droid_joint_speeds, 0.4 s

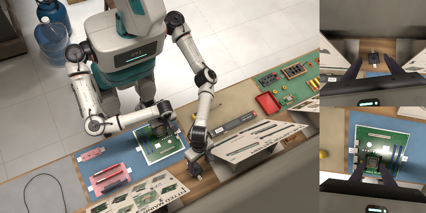R joints 71 10 -80 95 -109 97 82, 410 16 51, 1 1 -100, -1 -100 -1, 54. L joints 77 6 -64 55 -132 89 51, 670 85 120, 34 6 -94, 17 -99 0, 84. Torso joints 350. Base. Camera 770 -302 1335, -34 27 -90, 46 89 9

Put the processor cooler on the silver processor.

[0.08, 0.50, 0.06, 0.63, 0.00, -0.05, -0.45, 0.61, -0.12, 0.00, -0.06, -0.02, -0.05, -0.14, 0.02, 0.34, 0.000, 0.000, 0.000, 0.000]
